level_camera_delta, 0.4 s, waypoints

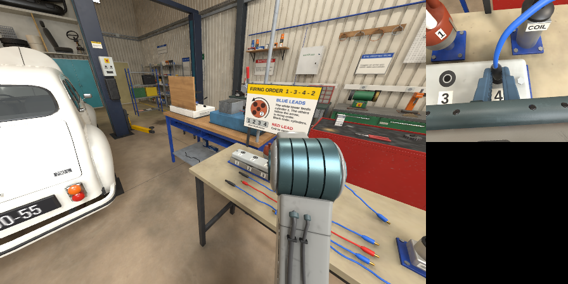R 380 432 612, 48 71 52, 74 -1 -68, 14. Base. Camera 536, 0 43 90, 100 0 0

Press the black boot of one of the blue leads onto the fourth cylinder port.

R500497500501500500486 B500500500
